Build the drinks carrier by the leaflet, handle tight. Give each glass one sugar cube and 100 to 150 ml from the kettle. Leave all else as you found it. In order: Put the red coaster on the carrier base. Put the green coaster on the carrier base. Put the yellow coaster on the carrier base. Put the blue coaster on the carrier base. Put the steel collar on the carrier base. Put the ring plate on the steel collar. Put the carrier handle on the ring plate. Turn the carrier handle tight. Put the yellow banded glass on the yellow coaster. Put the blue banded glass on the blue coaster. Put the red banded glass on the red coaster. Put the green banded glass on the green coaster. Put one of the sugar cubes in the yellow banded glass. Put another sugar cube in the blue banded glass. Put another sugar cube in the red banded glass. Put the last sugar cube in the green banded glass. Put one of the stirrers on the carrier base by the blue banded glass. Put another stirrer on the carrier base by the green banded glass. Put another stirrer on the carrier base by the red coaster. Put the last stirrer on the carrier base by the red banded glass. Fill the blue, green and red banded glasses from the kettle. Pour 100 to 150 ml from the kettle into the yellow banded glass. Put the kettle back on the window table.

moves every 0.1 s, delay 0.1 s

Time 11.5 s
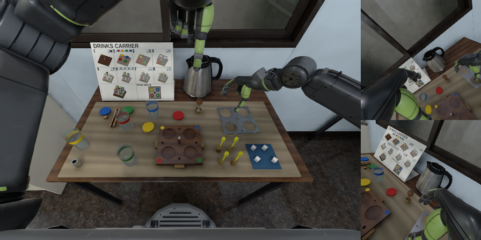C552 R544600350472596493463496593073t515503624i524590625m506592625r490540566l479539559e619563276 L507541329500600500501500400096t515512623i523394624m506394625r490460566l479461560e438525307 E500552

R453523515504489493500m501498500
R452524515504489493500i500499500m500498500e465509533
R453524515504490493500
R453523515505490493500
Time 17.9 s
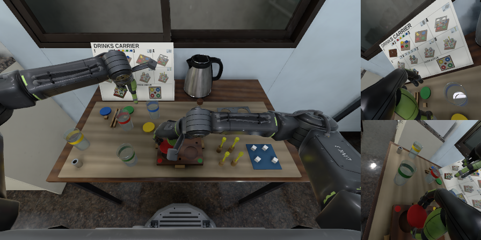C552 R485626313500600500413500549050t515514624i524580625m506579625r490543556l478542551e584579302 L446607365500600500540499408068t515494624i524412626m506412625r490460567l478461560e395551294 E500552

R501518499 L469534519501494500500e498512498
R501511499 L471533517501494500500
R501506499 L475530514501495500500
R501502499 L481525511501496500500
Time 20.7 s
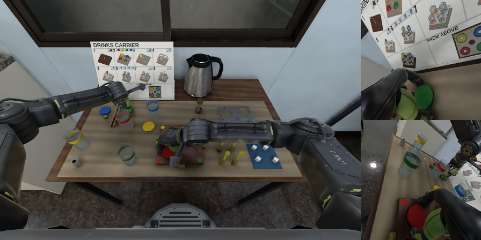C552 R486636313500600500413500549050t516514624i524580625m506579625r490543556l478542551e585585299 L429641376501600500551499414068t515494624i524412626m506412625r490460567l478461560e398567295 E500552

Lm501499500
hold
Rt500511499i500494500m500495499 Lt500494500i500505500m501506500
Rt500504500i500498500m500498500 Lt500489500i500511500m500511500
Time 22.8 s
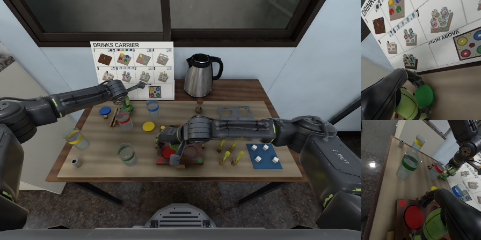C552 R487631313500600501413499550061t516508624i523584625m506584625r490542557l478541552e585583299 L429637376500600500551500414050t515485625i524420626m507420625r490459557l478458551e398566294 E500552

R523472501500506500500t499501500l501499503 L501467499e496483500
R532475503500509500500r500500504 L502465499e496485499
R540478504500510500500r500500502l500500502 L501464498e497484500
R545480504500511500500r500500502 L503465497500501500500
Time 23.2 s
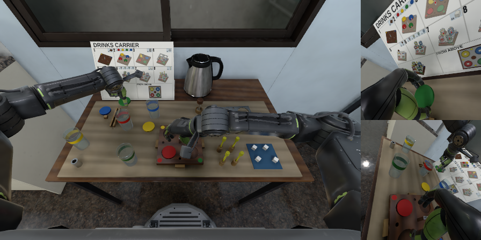C552 R499620315500600501419499558060t515509624i524584625m506584625r490541564l479540556e594577298 L429623376500600500551500414050t515485624i524420626m507420625r490458556l478458551e395560294 E500552

R548482504500512500500 L506468496500503500500
R548482504500513500500r500500502l500500502 L512474491500506500500
R547482504500512500500e533480470 L518481485500510500500
R547482503499512499500 L526490478500515500500
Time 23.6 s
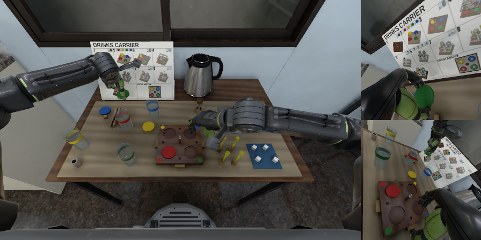C552 R519612317499600501431499572060t515509624i524584625m506584625r490541566l478539559e610570287 L432611374500600500545500411050t515485624i524420626m507420625r490458556l478458551e393554293 E500552

R548483503499513499500 L534496473500519500500
R548483502500513500500 L539501469500521500500
R547482502500512500500 L541503467500523500500e497499498
R547482502500512500500 L542504466499523500500
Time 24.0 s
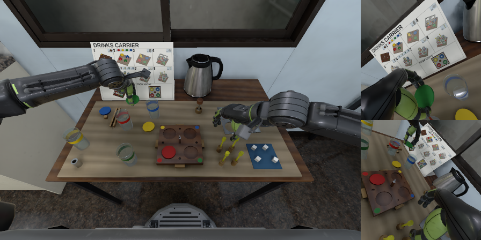C552 R540605319500600501446499584060t515509624i524584625m506584625r490541566l478539559e623562271 L448610362500600500517500401050t515485624i524420626m507420625r490458556l478458551e390553290 E500552

R547482502500512499500 L541504466499523500500
R545482502500512499500 L542504467500524499500
R542483501500511500500 L541504467500524499500
R536486501500510500500 L541504466500523500500
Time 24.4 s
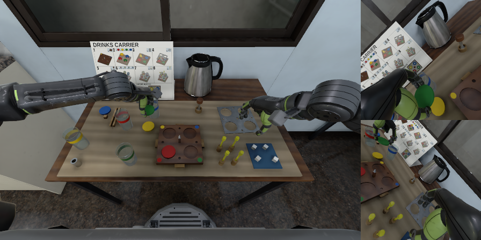C552 R560597321500600501463499593060t515509624i524584625m506584625r490541566l478539559e630555254 L466611348500600500481500402050t515485624i524420626m507420625r490458556l478458551e391553291 E500552

R528489500500508499500 L542505466500523500500e514501511
R518492500500505499500 L541505467499523500500e515499512
R510495500500503500500 L541504467499523499500e518500513
R504498499 L541504467500523499500e519505513
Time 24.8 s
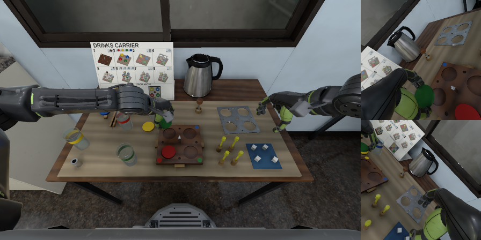C552 R571593321500600501472499596060t515509624i524584625m506584625r490541566l478539559e632552244 L485614333499600500448499414050t515485624i524420626m507420625r490458556l478458551e396555296 E500552

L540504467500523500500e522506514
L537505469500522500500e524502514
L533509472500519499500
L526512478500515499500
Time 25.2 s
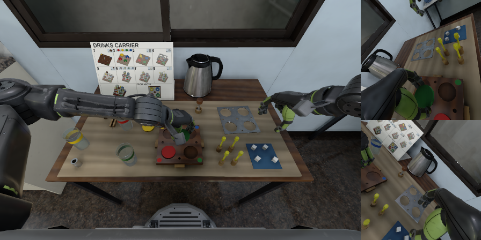C552 R572593321500600501473499596060t515509624i524584625m506584625r490541566l478539559e632552243 L502617320499600500422499437050t515485624i524420626m507420625r490458556l478458551e406556302 E500552

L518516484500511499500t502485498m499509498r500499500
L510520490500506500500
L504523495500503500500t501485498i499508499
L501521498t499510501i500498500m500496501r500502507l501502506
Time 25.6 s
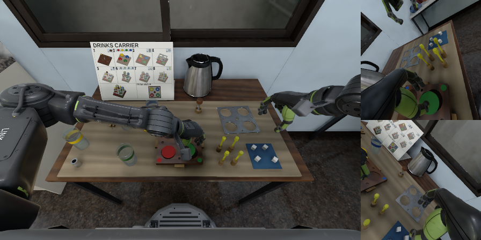C552 R572593321500600501473499596060t515509624i524584625m506584625r490541566l478539559e632552243 L510625314499600500414499448030t517472623i524426625m506428623r490457556l478458551e412561305 E500552

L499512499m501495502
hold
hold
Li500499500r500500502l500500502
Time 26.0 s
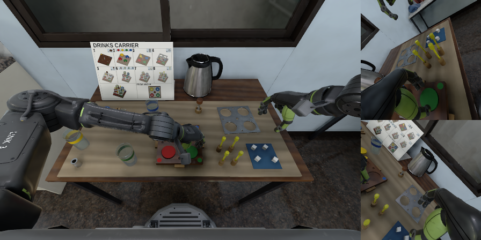C552 R572593321500600501473499596060t515509624i524584625m506584625r490541566l478539559e632552243 L510630314500600500414500449044t515483624i524424625m507423625r490459563l479460557e413566304 E500552

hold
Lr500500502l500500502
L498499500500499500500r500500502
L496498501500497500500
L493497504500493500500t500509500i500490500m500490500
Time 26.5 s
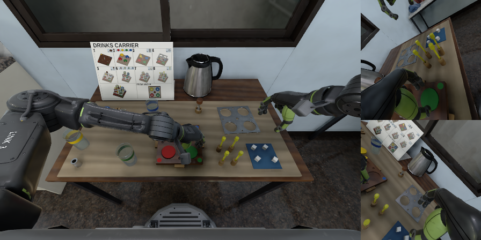C552 R572593321500600501473499596060t515509624i524584625m506584625r490541566l478539559e632552243 L510630314500600500414500448045t515483624i524423625m507423625r490459565l479461559e413566304 E500552

L488495507500488500500t500511500i500488500m500488500
L483493510500484500500
L479492514500479500500
L475491517500475500500
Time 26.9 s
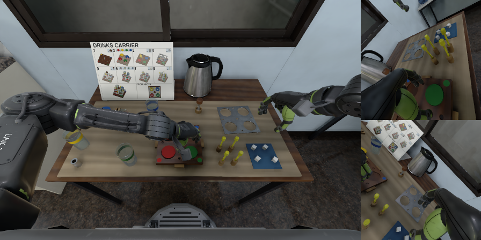C552 R572593321500600501473499596060t515509624i524584625m506584625r490541566l478539559e632552243 L505628317500600500424500435065t515493624i524412625m507412625r490459566l479461559e410566303 E500552

L474490517501473500500
L474490517501473500500e494498497
L474490518500473500500e497495499
L473490519500472501500
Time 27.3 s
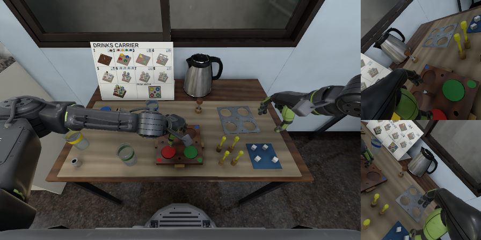C552 R572593321500600501473499596060t515509624i524584625m506584625r490541566l478539559e632552243 L494624325500600500455500410068t515494624i524411625m507411625r490459566l479461559e405567300 E500552

L473490518500472501500
L474490517500473500500
L473490518500473500500
L473490518500473501500
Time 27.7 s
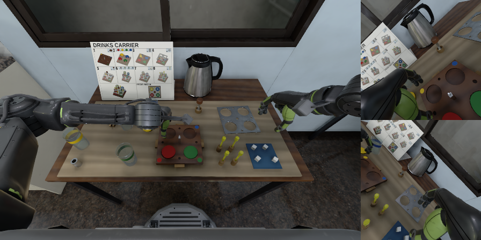C552 R572593321500600501473499596060t515509624i524584625m506584625r490541566l478539559e632552243 L483620333500600500496500400068t515494624i524411625m507411625r490459566l479461559e404566300 E500552

L474490518501473501500e503494503
L474490518501473500500
L474490517500473500500
L475493516499474501500
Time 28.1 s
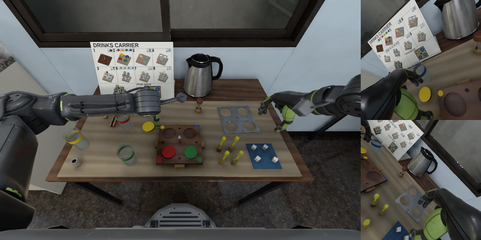C552 R572593321500600501473499596060t515509624i524584625m506584625r490541566l478539559e632552243 L471616342500600501537500407068t515494624i524411625m507411625r490459566l479461559e405565300 E500552

L479498514500478501500
L483506511500483500500
L487514508501488500500
L491520505501492500500
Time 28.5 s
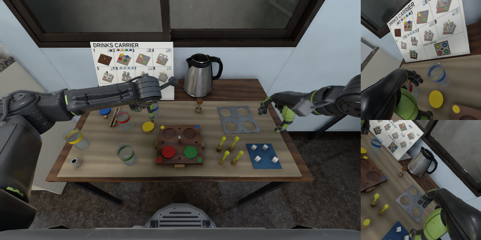C552 R572593321500600501473499596060t515509624i524584625m506584625r490541566l478539559e632552243 L462616348500600500566500425068t515494624i524411625m507411625r490459566l479461559e406566301 E500552

L496527501500496500500e503510499
L499528500
L499524499
L499519499
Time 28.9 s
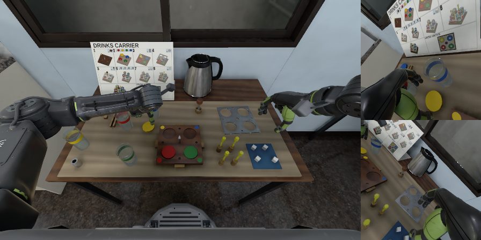C552 R572593321500600501473499596060t515509624i524584625m506584625r490541566l478539559e632552243 L460627350500600500572500430068t515494624i524411625m507411625r490459566l479461559e408571300 E500552

L499513499
L499506499
L499502499
hold
